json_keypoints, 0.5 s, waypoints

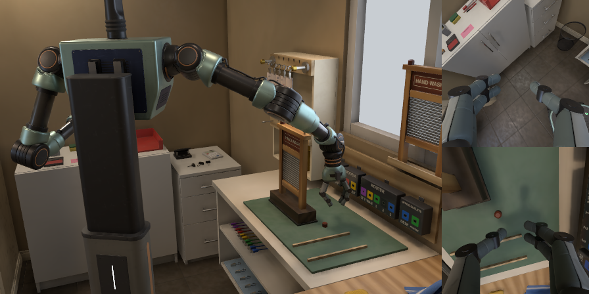R 237 -727 114, 0 -11 -99, 33 -94 10, 28, tips 0 -23 146, 12 22 147, -12 22 147. L 418 306 243, 60 14 -79, -19 -93 -31, 49, tips 0 33 145, 12 -33 146, -12 -33 146. Base. Camera -1275 -587 803, 94 18 -30, 18 -98 -3
{"right": {"points": [237.6, -713.5, 233.7, 229.3, -704.1, 111.9, 245.0, -749.4, 116.9], "thumb": [0.0, -23.3, 145.5], "index": [11.5, 22.1, 146.7], "middle": [-11.5, 21.8, 146.9]}, "left": {"points": [346.7, 288.8, 337.8, 411.6, 273.5, 232.2, 424.7, 337.8, 253.5], "thumb": [0.0, 33.3, 145.0], "index": [11.5, -32.5, 146.2], "middle": [-11.5, -32.9, 146.4]}, "base": [0.0, 0.0, 0.000]}

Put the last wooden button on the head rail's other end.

{"right": {"points": [228.5, -686.3, 195.3, 218.9, -668.5, 74.5, 242.9, -710.4, 76.1], "thumb": [0.0, -23.7, 145.6], "index": [11.5, 22.0, 146.8], "middle": [-11.5, 21.7, 147.0]}, "left": {"points": [347.1, 289.3, 337.5, 412.0, 274.0, 231.9, 425.1, 338.2, 253.1], "thumb": [0.0, 33.5, 145.0], "index": [11.5, -32.6, 146.2], "middle": [-11.5, -32.7, 146.3]}, "base": [0.0, 0.1, 0.000]}
